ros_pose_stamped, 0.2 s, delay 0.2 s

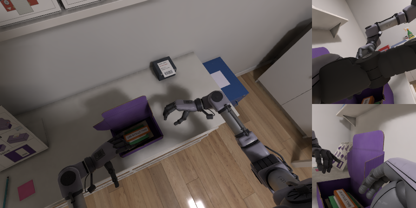R 401 -194 952, -18 69 -70, 68 60 42, 45, tips 15 17 124, 23 76 125, 5 77 125, -13 77 122, -34 77 109. L 357 67 939, -1 -58 -81, -28 78 -56, 76, tips 121 2 40, 25 -100 126, 5 -78 125, -13 -77 122, -42 -111 97. Base. Camera 215 -26 1662, 38 -18 -91, -42 -91 0
right_pose: {position: {x: 0.4007, y: -0.1942, z: 0.9516}, orientation: {x: -0.310, y: -0.869, z: -0.319, w: 0.218}}
right_gripper: {position: 0.0450}
right_thumb: {thumb_x: 0.0151, thumb_y: 0.0168, thumb_z: 0.1244}
right_index: {index_x: 0.0232, index_y: 0.0765, index_z: 0.1253}
right_middle: {middle_x: 0.0050, middle_y: 0.0771, middle_z: 0.1252}
right_ring: {ring_x: -0.0134, ring_y: 0.0768, ring_z: 0.1216}
right_little: {little_x: -0.0344, little_y: 0.0772, little_z: 0.1094}
left_pose: {position: {x: 0.3569, y: 0.0666, z: 0.9394}, orientation: {x: 0.134, y: -0.942, z: 0.302, w: 0.049}}
left_gripper: {position: 0.0763}
left_thumb: {thumb_x: 0.1205, thumb_y: 0.0024, thumb_z: 0.0404}
left_index: {index_x: 0.0253, index_y: -0.0998, index_z: 0.1262}
left_middle: {middle_x: 0.0050, middle_y: -0.0780, middle_z: 0.1252}
left_ring: {ring_x: -0.0135, ring_y: -0.0773, ring_z: 0.1217}
left_little: {little_x: -0.0418, little_y: -0.1113, little_z: 0.0967}
base: {forward: 0.0000, left: 0.0000, turn_left: 0.000}

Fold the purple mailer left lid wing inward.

right_pose: {position: {x: 0.3570, y: -0.1992, z: 0.9454}, orientation: {x: -0.214, y: -0.918, z: -0.314, w: 0.111}}
right_thumb: {thumb_x: 0.0150, thumb_y: 0.0171, thumb_z: 0.1244}
right_index: {index_x: 0.0229, index_y: 0.0772, index_z: 0.1247}
right_middle: {middle_x: 0.0050, middle_y: 0.0772, middle_z: 0.1252}
right_ring: {ring_x: -0.0135, ring_y: 0.0768, ring_z: 0.1215}
right_little: {little_x: -0.0347, little_y: 0.0773, little_z: 0.1094}
left_pose: {position: {x: 0.3525, y: 0.1368, z: 0.9412}, orientation: {x: 0.134, y: -0.942, z: 0.303, w: 0.050}}
left_gripper: {position: 0.0766}
left_thumb: {thumb_x: 0.1204, thumb_y: 0.0032, thumb_z: 0.0398}
left_index: {index_x: 0.0254, index_y: -0.1013, index_z: 0.1261}
left_middle: {middle_x: 0.0050, middle_y: -0.0775, middle_z: 0.1251}
left_ring: {ring_x: -0.0136, ring_y: -0.0776, ring_z: 0.1217}
left_little: {little_x: -0.0427, little_y: -0.1140, little_z: 0.0939}
base: {forward: 0.0000, left: 0.0001, turn_left: 0.000}
